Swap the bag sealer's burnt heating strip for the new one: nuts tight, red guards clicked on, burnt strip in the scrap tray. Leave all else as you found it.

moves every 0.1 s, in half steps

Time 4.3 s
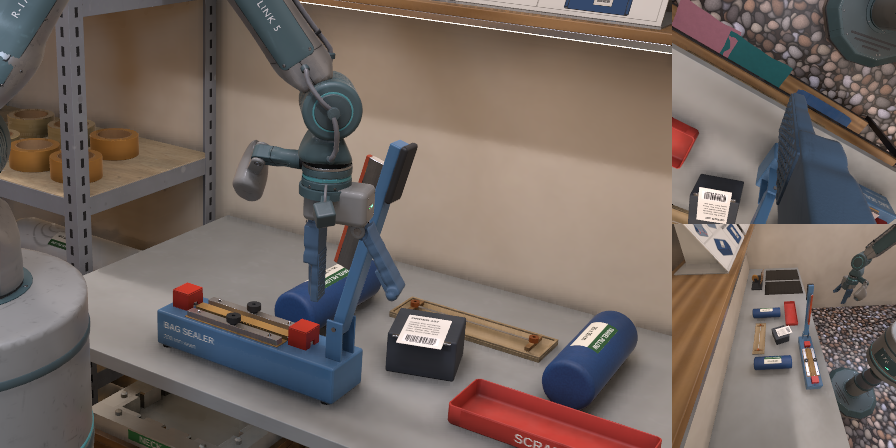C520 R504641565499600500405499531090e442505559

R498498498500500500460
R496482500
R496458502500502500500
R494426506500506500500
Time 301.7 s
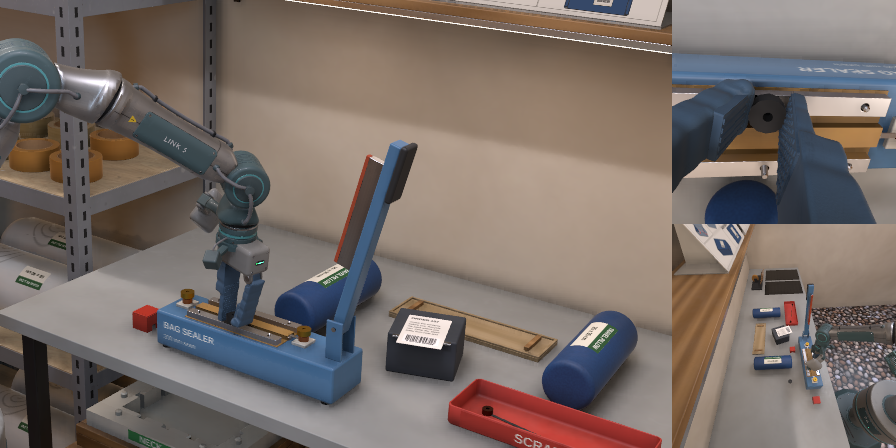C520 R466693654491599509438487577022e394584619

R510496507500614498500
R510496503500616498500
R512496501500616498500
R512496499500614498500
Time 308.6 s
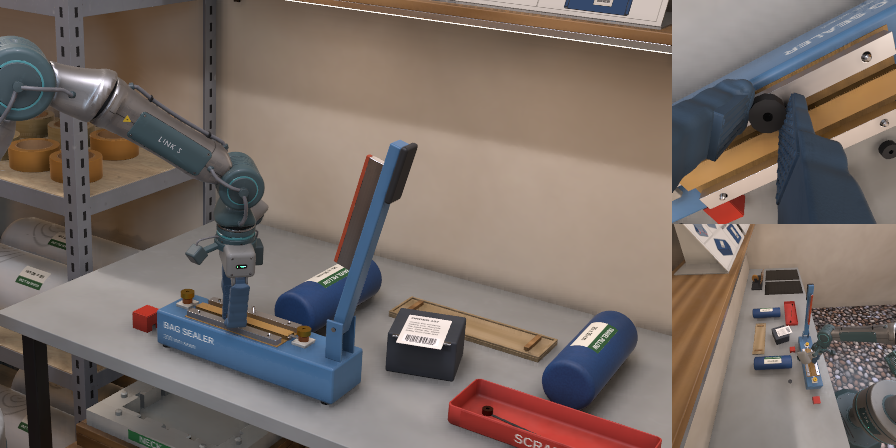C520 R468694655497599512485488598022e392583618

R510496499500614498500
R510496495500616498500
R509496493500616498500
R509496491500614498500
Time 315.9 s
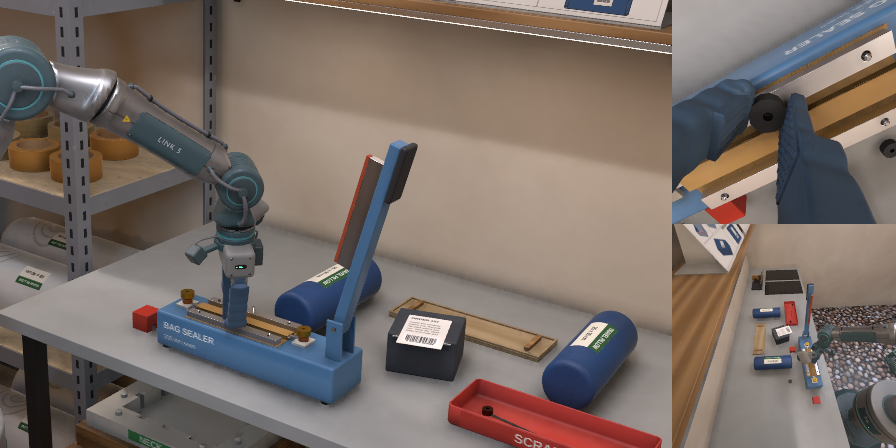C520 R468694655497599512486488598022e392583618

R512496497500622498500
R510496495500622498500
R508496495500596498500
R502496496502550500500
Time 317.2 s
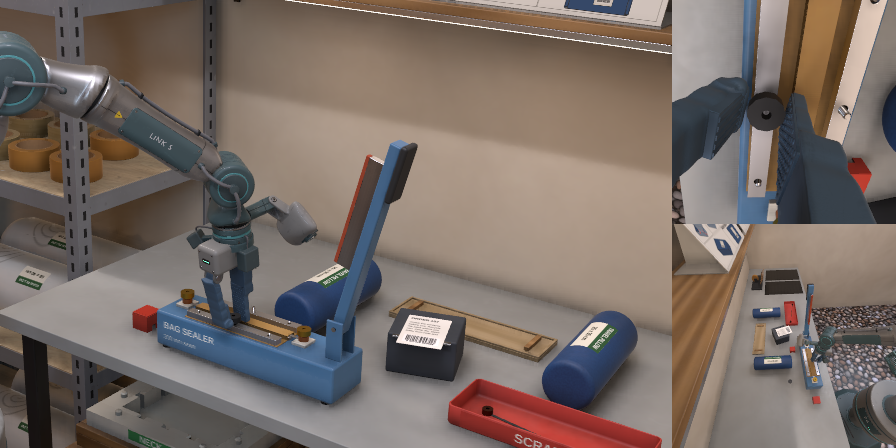C520 R470693654507599509566488574026e389582618

hold
R500480500500500498506
R502464506500496500512
R498462530498476500500
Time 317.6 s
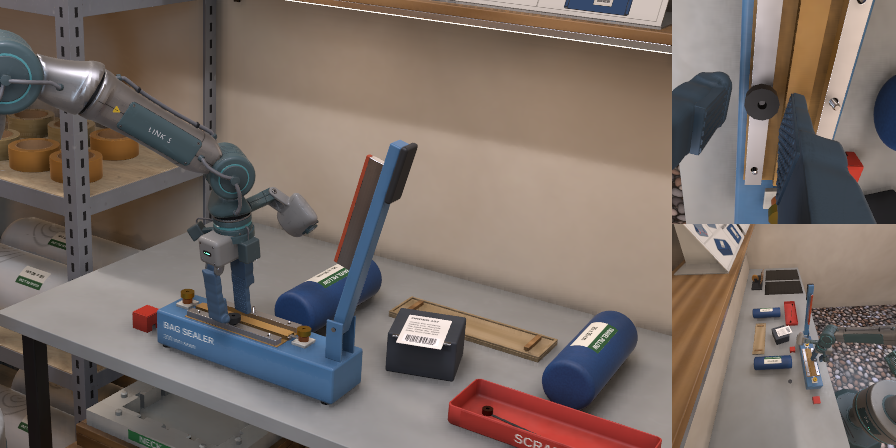C520 R471689655507599509564488576038e388581617

R494478558496452502500
R490490587496428502500
R490496606496412502500
R488500615498404502500
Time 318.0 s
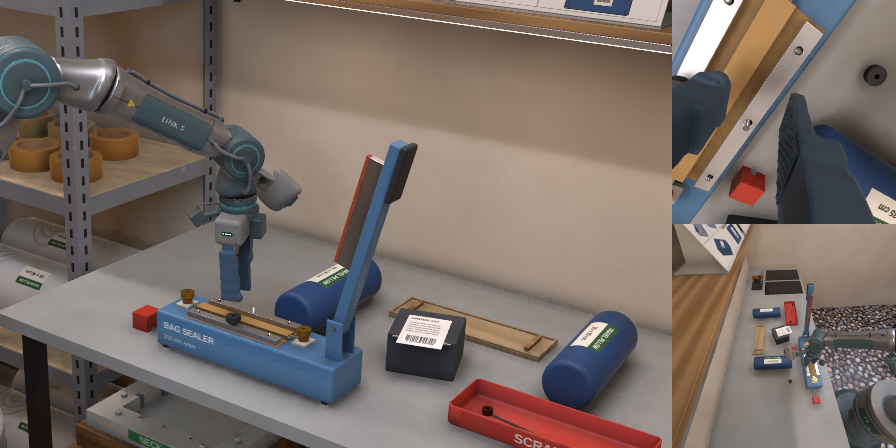C520 R469687674501600508515492599038e391584625

R487504617500400502500
R488520615502400502500
R488540605504402504500
R490564581504408504500
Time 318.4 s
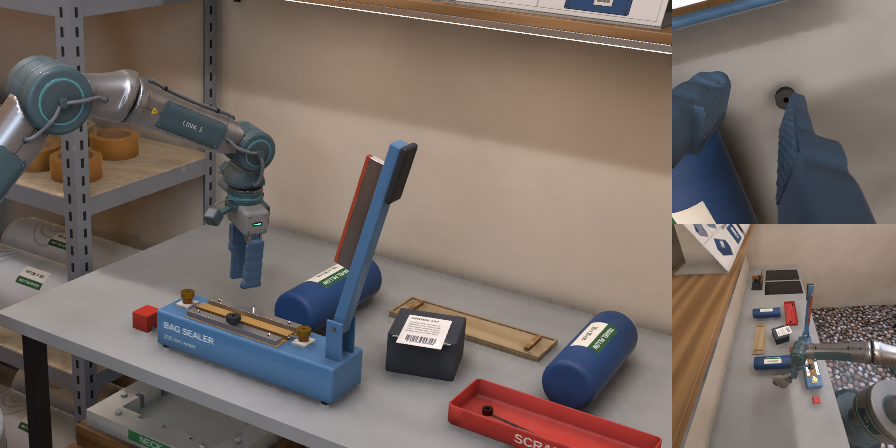C520 R467694698494600506446491584038e398594639

R492576554506416502500
R494566526508436503500
R497546510506456502500
R498522502504478500500
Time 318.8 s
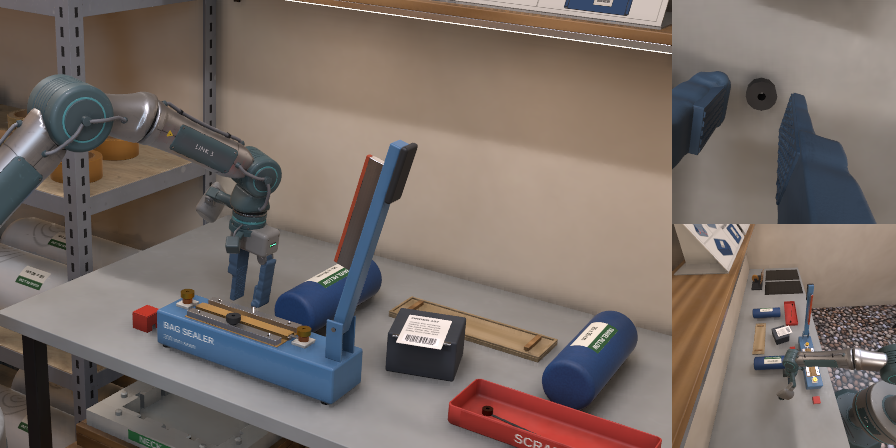C520 R466706703489599506416487554038e404602646

R496508500
hold
hold
R500508498
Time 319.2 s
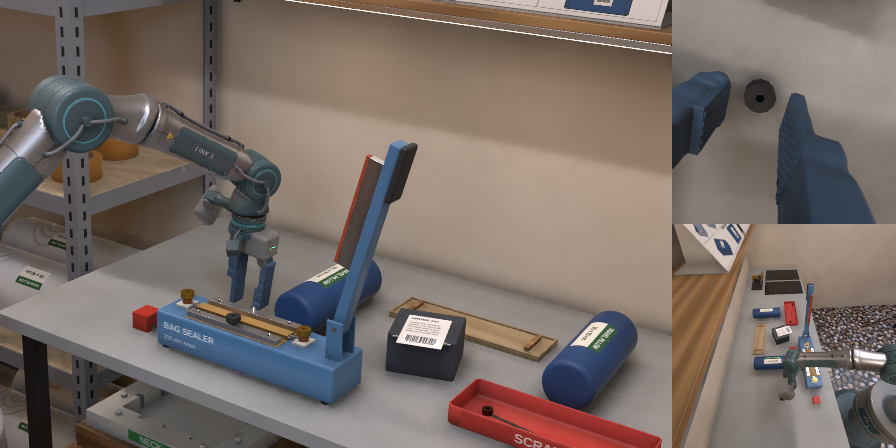C520 R466707703489599507416487553038e405603646

R500520498
R500530498
R500530498
R500520496
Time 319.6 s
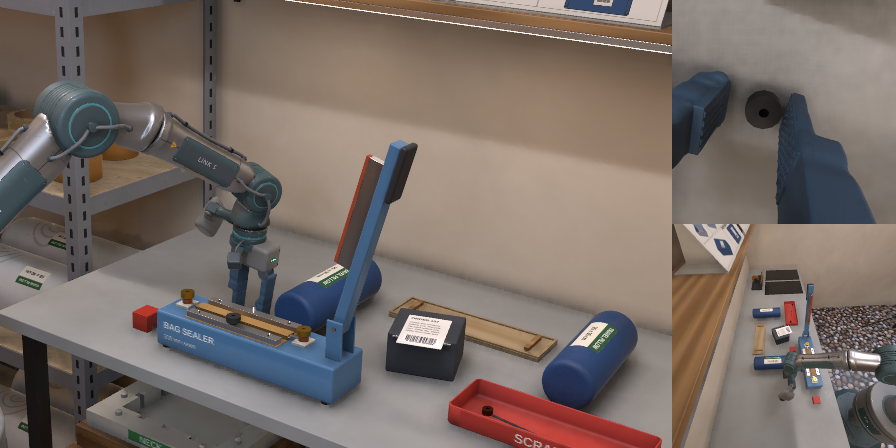C520 R467714703489599506416487553038e406605647

R502504496500500500462
hold
hold
R498498500
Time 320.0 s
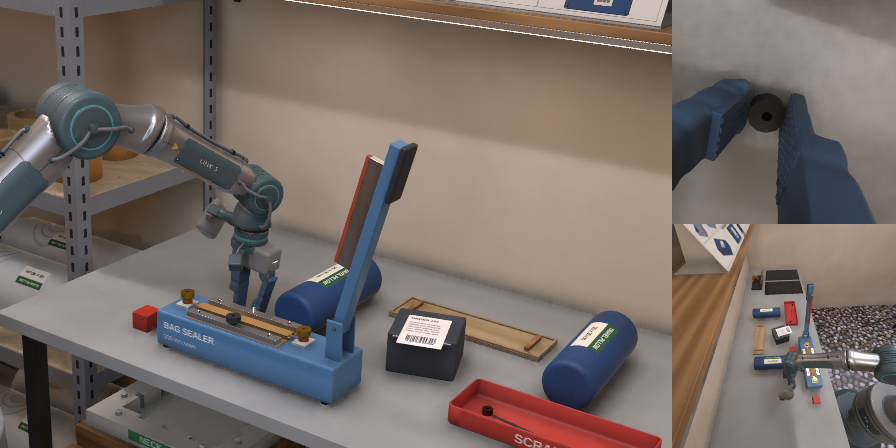C520 R467714703489599506416487553023e407606647

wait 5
R498498500
hold
hold
R496494500
R496484498500496500500
R498460496500478498500
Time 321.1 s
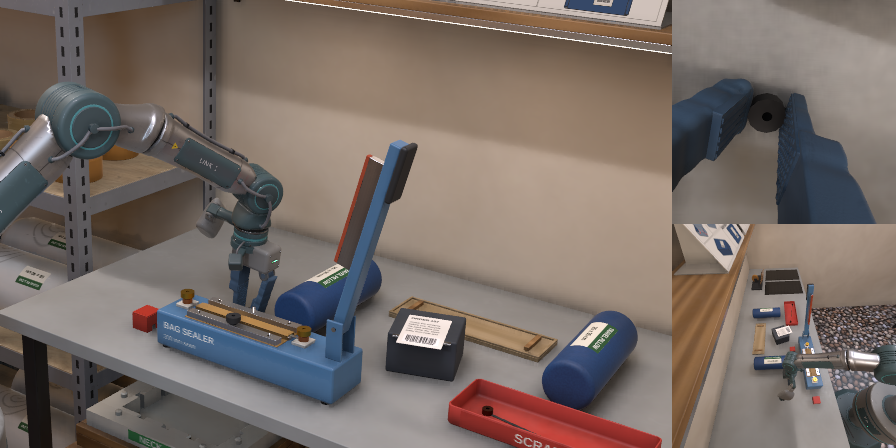C520 R467713703489599506416487552023e407605647

R501436490500456496500
R502414474500432494500
R503406454498418496500
R507410430496410498500
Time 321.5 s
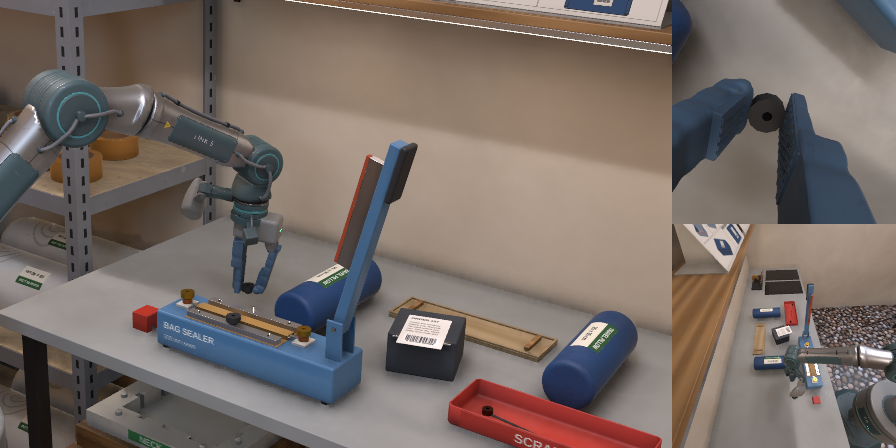C520 R468697698490600503401490510023e403599643

R512428411496408498500
R516450393496406500500
R516468385496408502500
R516484391494414504500
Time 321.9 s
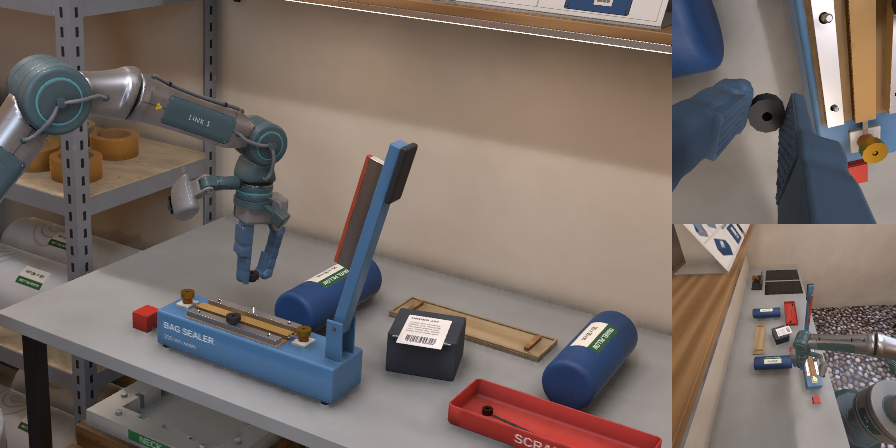C520 R471686677492600496417491445023e399592633

R513498403494424504500
R509512428494440502500
R505520454496458502500
R501514480498478500500
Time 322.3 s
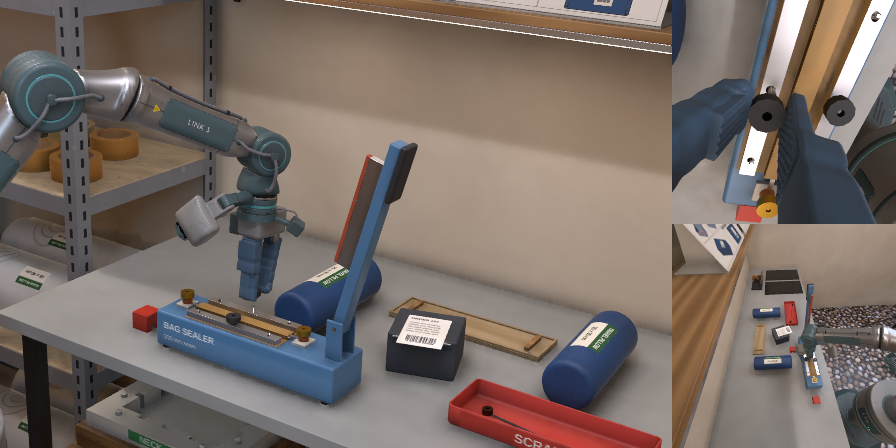C520 R474688662493599490450488415023e399590628

hold
hold
hold
R498504498
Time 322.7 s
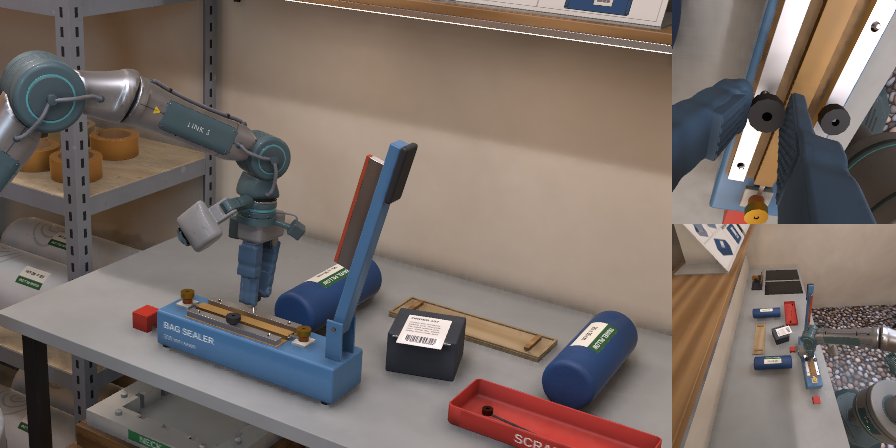C520 R474689662494599489452488413023e399590628

R498512498
R498518498
R496518498
R496512498
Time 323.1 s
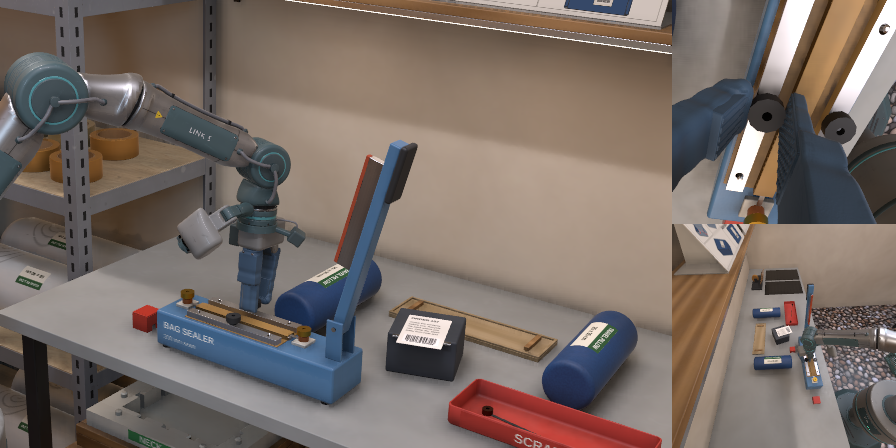C520 R474692661494599489452488413023e400591628

hold
hold
R494500504500550500500
R489500507500598500500
